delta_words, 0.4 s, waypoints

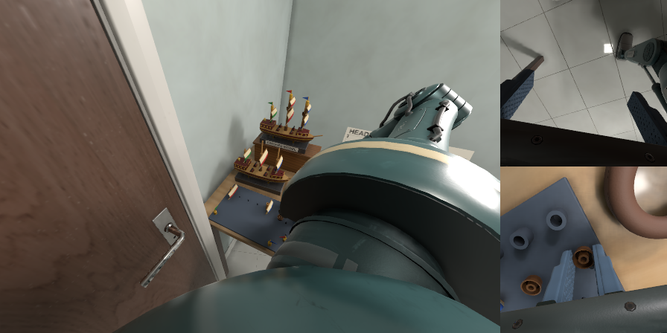R 193 600 344, 0 100 0, 75 1 -66, 22. L -315 546 -375, 0 100 -2, 66 1 75, 110. Base. Head -49 41. Camera 622, 0 66 75, 100 0 0

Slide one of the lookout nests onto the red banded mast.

R left 6 up 54 away 11 close 4 B500500500
